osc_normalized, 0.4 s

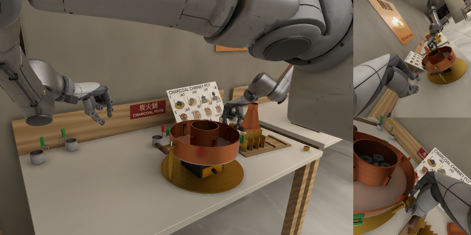R 559 -218 173, 0 0 -100, 95 31 0, 18, tips 15 27 135, 17 74 135, 6 47 80, -11 43 71. L 547 360 319, 18 -39 -91, -38 82 -42, 8, tips 16 -33 134, 17 -67 136, 7 -47 80, -11 -43 71. Base. Camera -148 594 577, 76 -55 -34, -57 -82 3

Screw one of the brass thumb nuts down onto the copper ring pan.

[-0.010, -0.020, 0.000, -0.004, 0.003, -0.133, 0.84, 0.006, 0.027, -0.002, -0.004, -0.033, 0.001, 0.000, 0.000, 0.000, 0.000, 0.000, 0.000, 0.000, 0.000, 0.000, 0.000, 0.000, 0.000, 0.85, 0.000, 0.000, 0.000, 0.000, 0.000, 0.000, 0.000, 0.000, 0.000, 0.000, 0.000, 0.000, 0.000, 0.000, 0.000]
